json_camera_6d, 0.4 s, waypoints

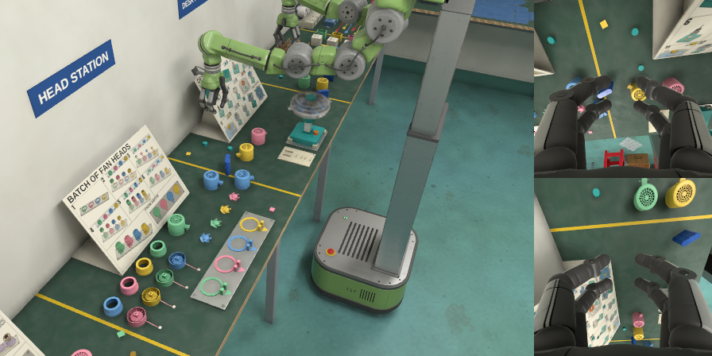R 90 -616 2218, -3 77 64, 90 29 -32, 31, tips 19 -24 147, 18 23 147, -18 23 147, -18 -23 147. L -199 -270 1819, -3 76 64, 52 -54 66, 30, tips 18 23 146, 18 -23 147, -18 -23 147, -18 23 146. Base. Camera 1197, 3 -77 -64
{"right": {"position": [0.090, -0.616, 2.218], "rotation": [0.429, -0.566, 0.704, 0.903, 0.290, -0.316], "gripper": 0.031, "thumb": [0.019, -0.024, 0.147], "index": [0.018, 0.023, 0.147], "middle": [-0.018, 0.023, 0.147], "ring": [-0.018, -0.023, 0.147]}, "left": {"position": [-0.199, -0.270, 1.819], "rotation": [-0.854, -0.355, 0.381, 0.520, -0.538, 0.664], "gripper": 0.030, "thumb": [0.018, 0.023, 0.146], "index": [0.018, -0.023, 0.147], "middle": [-0.018, -0.023, 0.147], "ring": [-0.018, 0.023, 0.146]}, "base": [0.000, 0.000, 0.000]}

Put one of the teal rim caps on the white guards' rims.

{"right": {"position": [0.090, -0.686, 2.296], "rotation": [-0.052, -0.640, 0.767, 0.998, -0.012, 0.058], "gripper": 0.031, "thumb": [0.019, -0.024, 0.147], "index": [0.018, 0.023, 0.147], "middle": [-0.018, 0.023, 0.147], "ring": [-0.018, -0.023, 0.147]}, "left": {"position": [-0.199, -0.271, 1.819], "rotation": [-0.854, -0.354, 0.382, 0.520, -0.538, 0.663], "gripper": 0.030, "thumb": [0.018, 0.023, 0.146], "index": [0.018, -0.024, 0.146], "middle": [-0.018, -0.023, 0.146], "ring": [-0.018, 0.023, 0.146]}, "base": [0.000, 0.000, 0.000]}
